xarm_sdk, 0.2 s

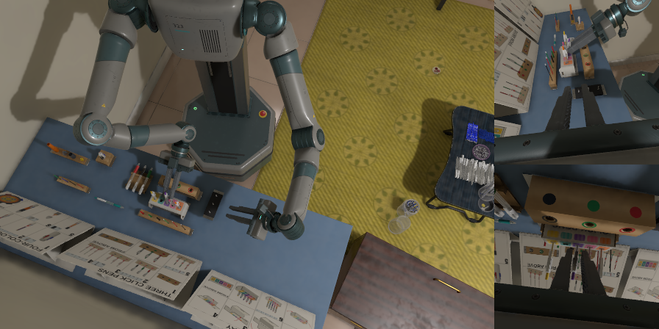R 606 -102 91, 85 -21 -48, 24 97 1, 17. L 666 163 175, -21 -79 -57, -97 26 0, 20. Base. Camera 958 302 1552, -33 -7 -94, -11 99 -4
right.set_servo_cartesian([606.3, -101.9, 90.6, 178.5, 61.3, 164.7])
right.set_gripper_position(113)
left.set_servo_cartesian([666.3, 162.6, 175.4, -179.9, -55.0, -105.2])
left.set_gripper_position(133)
base.move(0.0, 0.0, 0.0)

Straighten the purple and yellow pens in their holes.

right.set_servo_cartesian([606.3, -101.4, 90.5, 178.1, 61.6, 164.3])
left.set_servo_cartesian([666.4, 162.4, 175.2, -180.0, -55.0, -105.1])
